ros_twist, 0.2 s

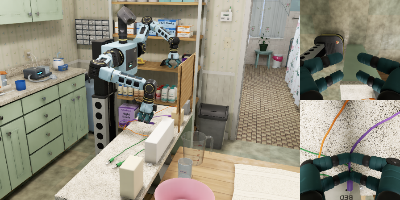R 398 -478 927, -14 1 -99, -1 100 1, 0, tips 19 -4 109, 19 7 109, -19 6 108, -19 -6 108. L 328 338 1056, 0 0 -100, 100 0 0, 22, tips 19 19 109, 19 -19 109, -19 -19 109, -19 19 109. Base. Camera 905 -1812 1563, -32 89 -33, 94 34 1

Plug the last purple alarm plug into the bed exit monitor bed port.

right_twist: {linear: {x: 0.038, y: -0.013, z: -0.080}, angular: {x: 0.00, y: 0.00, z: 0.00}}
right_gripper: {position: 0.000}
right_thumb: {thumb_x: 0.000, thumb_y: 0.000, thumb_z: 0.000}
right_index: {index_x: 0.000, index_y: 0.000, index_z: 0.000}
right_middle: {middle_x: 0.000, middle_y: 0.000, middle_z: 0.000}
right_ring: {ring_x: 0.000, ring_y: 0.000, ring_z: 0.000}
left_twist: {linear: {x: 0.000, y: 0.000, z: 0.000}, angular: {x: 0.00, y: 0.00, z: 0.00}}
left_gripper: {position: 0.022}
left_thumb: {thumb_x: 0.000, thumb_y: 0.000, thumb_z: 0.000}
left_index: {index_x: 0.000, index_y: 0.000, index_z: 0.000}
left_middle: {middle_x: 0.000, middle_y: 0.000, middle_z: 0.000}
left_ring: {ring_x: 0.000, ring_y: 0.000, ring_z: 0.000}
cmd_vel: {linear: {x: 0.000, y: 0.000}, angular: {z: 0.00}}
